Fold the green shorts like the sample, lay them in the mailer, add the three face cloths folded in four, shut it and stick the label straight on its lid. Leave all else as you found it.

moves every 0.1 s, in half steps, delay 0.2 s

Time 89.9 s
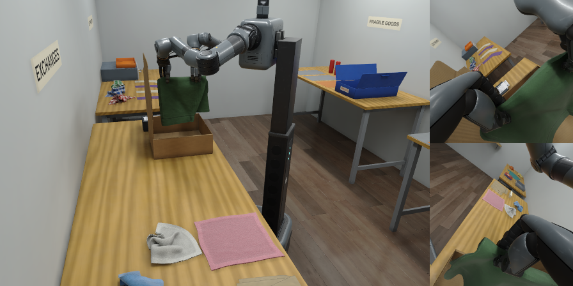C524 R475607700500600500512500401002t514532623i524549624m506552626r487549622e516577796 L434607692500600500519500402003t517469624i524449625m506450626r487451622e495566601

R502498504 B500500528
L500498504 B500500518
R501498506 L498498504
hold
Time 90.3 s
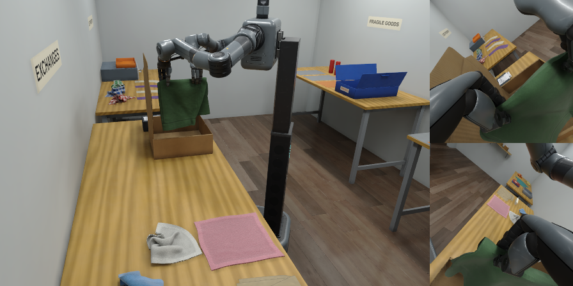C524 R476607691500600500521500402002t514532623i524549624m506552626r487549622e508577791 L436607679500600500528500404003t517469624i524449625m506450626r487451622e505566594

hold
hold
L502498500
R502500498
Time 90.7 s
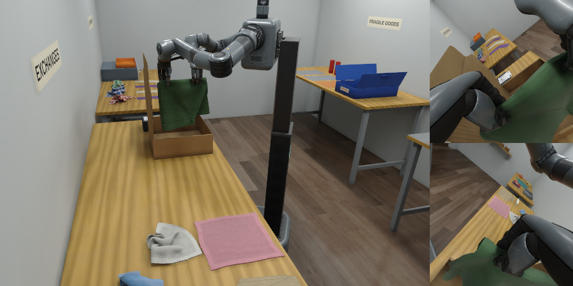C524 R476607692500600500522500402002t514532623i524549624m506552626r487549622e508577791 L435607680500600500528500404003t517469624i524449625m506450626r487451622e505566594

hold
hold
hold
hold
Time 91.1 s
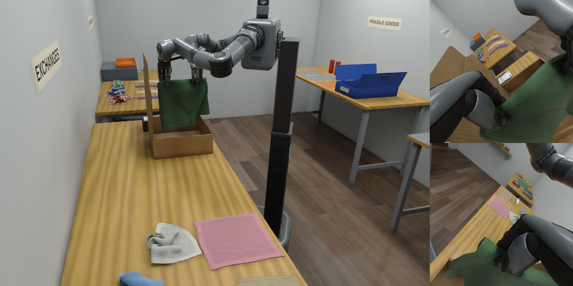C524 R476607691500600500521500402002t514532623i524549624m506552626r487549622e508577791 L436607680500600500528500404003t517469624i524449625m506450626r487451622e505566594

hold
hold
hold
hold
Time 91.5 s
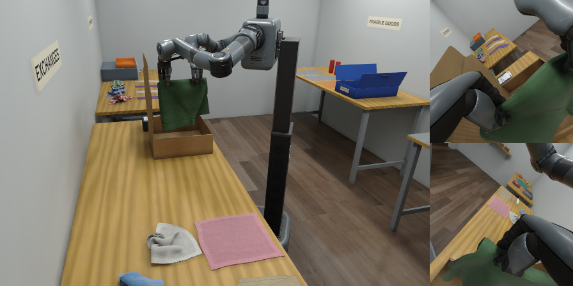C524 R476607691500600500521500402002t514532623i524549624m506552626r487549622e508577791 L436607680500600500528500404003t517469624i524449625m506450626r487451622e505566594

hold
hold
hold
hold
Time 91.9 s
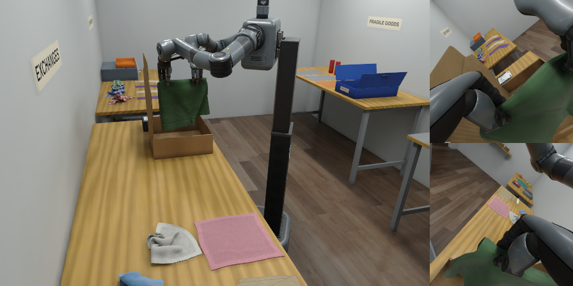C524 R476607691500600500521500402002t514532623i524549624m506552626r487549622e508577791 L436607680500600500528500404003t517469624i524449625m506450626r487451622e505566594

hold
hold
hold
hold
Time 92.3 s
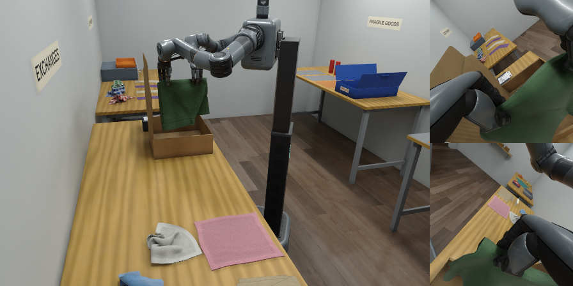C524 R476607691500600500521500402002t514532623i524549624m506552626r487549622e508577791 L436607680500600500528500404003t517469624i524449625m506450626r487451622e505566594

hold
hold
hold
hold
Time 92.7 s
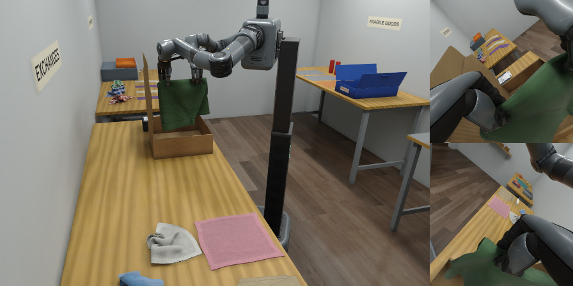C524 R476607691500600500521500402002t514532623i524549624m506552626r487549622e508577791 L436607680500600500528500404003t517469624i524449625m506450626r487451622e505566594

hold
hold
hold
hold
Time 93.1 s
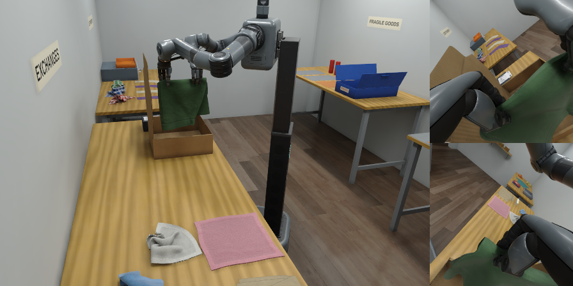C524 R476607691500600500521500402002t514532623i524549624m506552626r487549622e508577791 L436607680500600500528500404003t517469624i524449625m506450626r487451622e505566594

hold
hold
hold
hold
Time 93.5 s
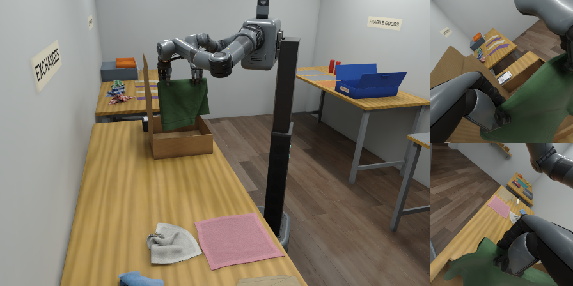C524 R476607691500600500521500402002t514532623i524549624m506552626r487549622e508577791 L436607680500600500528500404003t517469624i524449625m506450626r487451622e505566594

hold
hold
hold
hold
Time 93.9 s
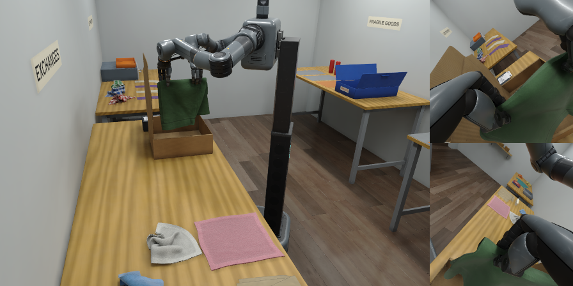C524 R476607691500600500521500402002t514532623i524549624m506552626r487549622e508577791 L436607680500600500528500404003t517469624i524449625m506450626r487451622e505566594

hold
hold
hold
hold
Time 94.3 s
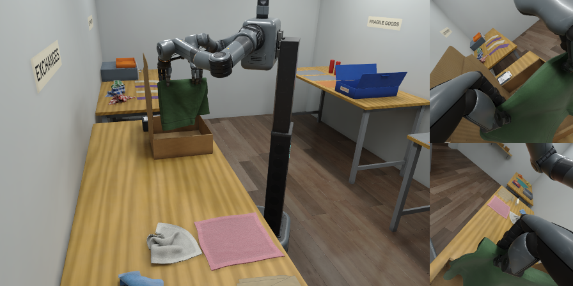C524 R476607691500600500521500402002t514532623i524549624m506552626r487549622e508577791 L436607680500600500528500404003t517469624i524449625m506450626r487451622e505566594

hold
hold
hold
hold
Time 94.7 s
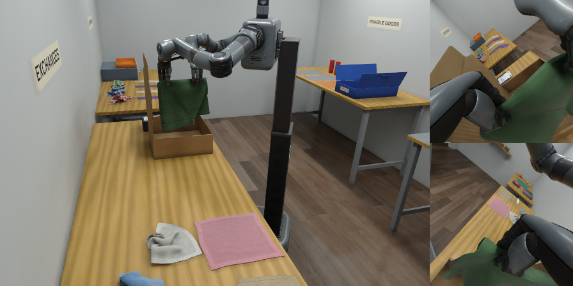C524 R476607691500600500521500402002t514532623i524549624m506552626r487549622e508577791 L436607680500600500528500404003t517469624i524449625m506450626r487451622e505566594

hold
hold
hold
hold
hold
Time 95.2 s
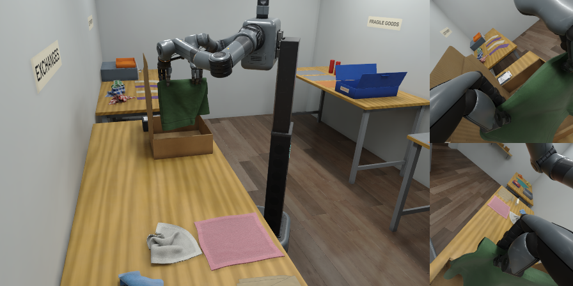C524 R476607691500600500521500402002t514532623i524549624m506552626r487549622e508577791 L436607680500600500528500404003t517469624i524449625m506450626r487451622e505566594

hold
hold
hold
hold
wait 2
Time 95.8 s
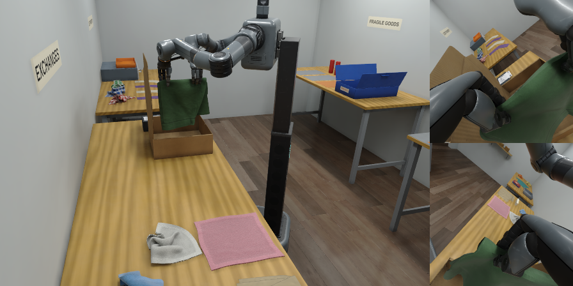C524 R476607691500600500521500402002t514532623i524549624m506552626r487549622e508577791 L436607680500600500528500404003t517469624i524449625m506450626r487451622e505566594

hold
R506500475 L504500478
R510502453 L508502455
R511504443 L509504445
R510504439 L509504443
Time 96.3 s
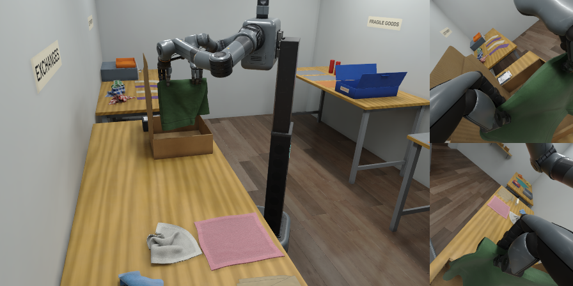C524 R477608688500600500521500402002t514532623i524549624m506552626r487548622e506577787 L436607677500600500528500404003t517469624i524449625m506450626r487451622e508564592

R513504441 L509504445
R511506449 L508506451
R505524471 L504524474
R501540494498498500500 L499542494
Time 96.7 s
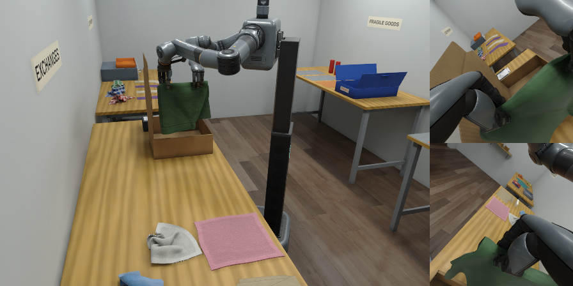C524 R479609675500600501522501402002t514532623i524549624m506552626r487548622e503577778 L438609664499600501528501404003t517469624i524449625m506450626r487451622e515562588

R500550504 L498550502
R499552506 L498550504
R500554504 L500552502
R500548504 L500548502
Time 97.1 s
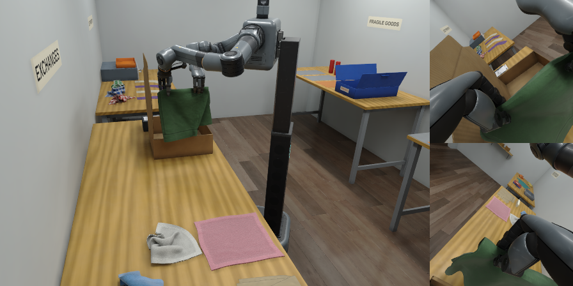C524 R479618673500600500522500403002t514532623i524549624m506552626r487548622e505581777 L438618662500600500528500404003t517469624i524449625m506450626r487451622e516566589

R497530514 L495530514
R493514529 L490512527
R489506535 L487504535
R489504537 L487504537
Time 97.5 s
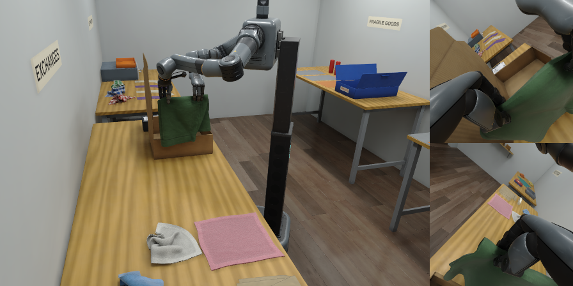C524 R478627675500600500522500403002t514532623i524549624m506552626r487548622e507583779 L437627664500600500528500404003t517469624i524449625m506450626r487451622e514570591

R489504537 L489502535
R491502533 L491502531
R496500518 L494502519
hold
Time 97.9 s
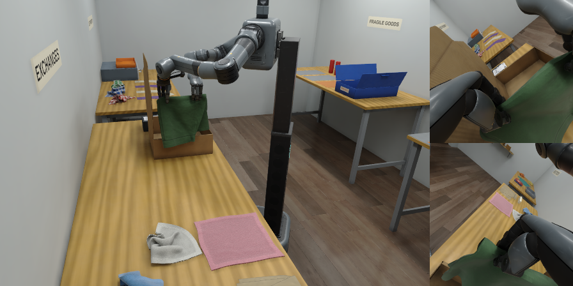C524 R476628683500600499522500402002t514532623i524549624m506552626r487548622e509583785 L435628672500600500528500404003t517469624i524449625m506450626r487451622e509574595

hold
hold
hold
hold
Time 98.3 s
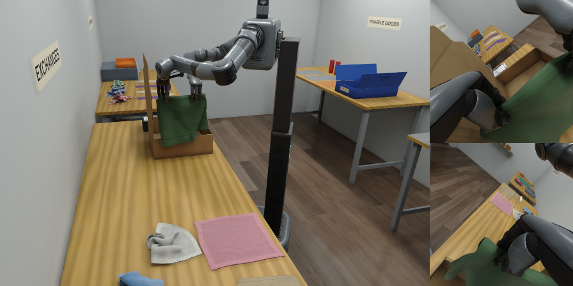C524 R475628684500600500522500403002t514532623i524549624m506552626r487548622e509583785 L434628674500600500528500404003t517469624i524449625m506450626r487451622e509574596

hold
hold
hold
hold
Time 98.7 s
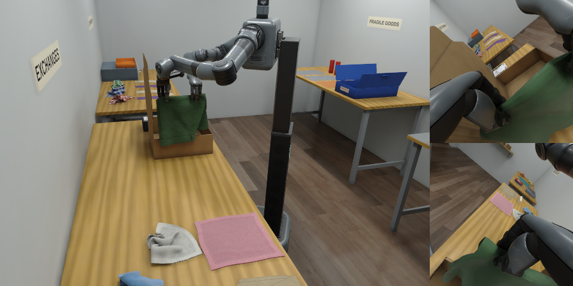C524 R475628685500600500522500403002t514532623i524549624m506552626r487548622e509583785 L434628674500600500528500404003t517469624i524449625m506450626r487451622e509574596

hold
L500498500
hold
hold
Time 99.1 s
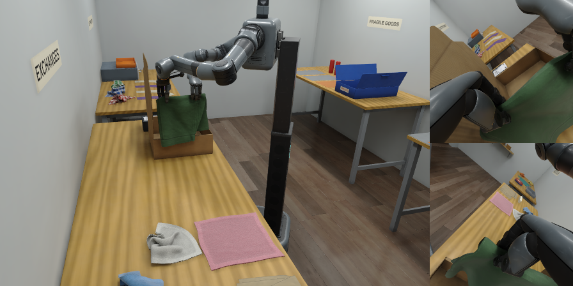C524 R475628684500600500522500403002t514532623i524549624m506552626r487548622e509583785 L434628674500600500528500404003t517469624i524449625m506450626r487451622e509574595

hold
hold
hold
hold
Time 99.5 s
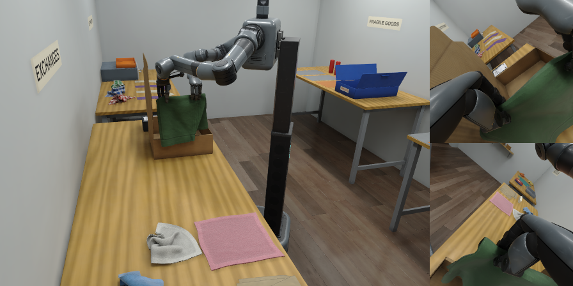C524 R475628684500600500522500403002t514532623i524549624m506552626r487548622e509583785 L434628674500600500528500404003t517469624i524449625m506450626r487451622e509574596

hold
hold
hold
hold
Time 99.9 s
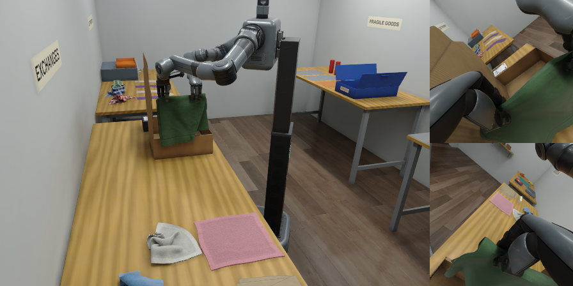C524 R475628684500600500522500403002t514532623i524549624m506552626r487548622e509583785 L434628674500600500528500404003t517469624i524449625m506450626r487451622e509574596

hold
hold
hold
hold
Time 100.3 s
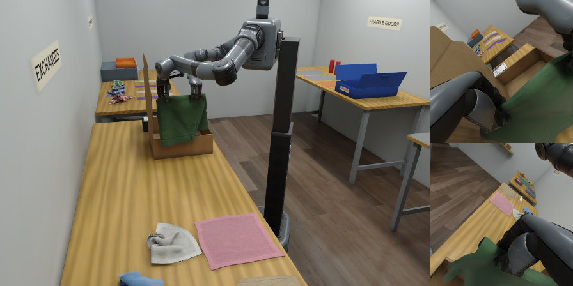C524 R475628684500600500522500403002t514532623i524549624m506552626r487548622e509583785 L434628674500600500528500404003t517469624i524449625m506450626r487451622e509574596

R500506500e500506500 L500506500e498502498
R502520500e500518500 L500518500e498514498
R502532500e500532502 L500530500e498530500
R500542502e500540502 L500542500e500542500
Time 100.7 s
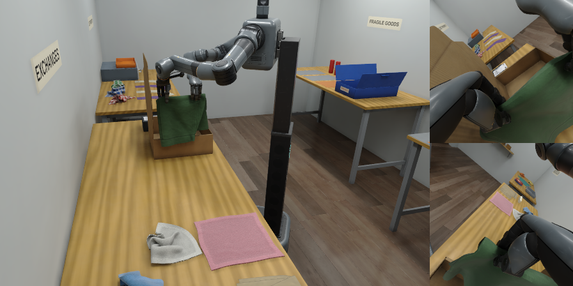C524 R475629684500600500522500403002t514532623i524549624m506552626r487548622e509585785 L434629674500600500528500404003t517469624i524449625m506450626r487451622e509576595

R500550502e502546500 L500552500e500548502
R502550500e502544500 L500550500e500546502
R502542500e500542500 L500542500e500540500
R500538500e500540500 L500538500e498540500
